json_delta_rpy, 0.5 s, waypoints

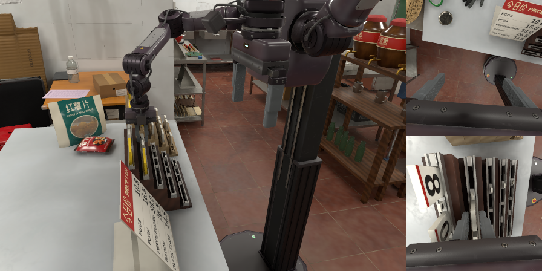R 521 -143 197, 0 0 -100, -99 10 0, 19. L 405 454 546, 0 0 -100, 0 -100 0, 110. Base. Camera 664 895 743, -31 -83 -46, -94 34 3

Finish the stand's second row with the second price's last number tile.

{"right": {"position": {"x": 0.0, "y": 0.0, "z": 10.0}, "rotation": {"roll": 0.2, "pitch": -0.2, "yaw": -0.1}}, "left": {"position": {"x": 0.3, "y": -0.5, "z": 0.4}}, "base": {"forward": 0.1, "left": 0.1, "turn_left": 0.0}}
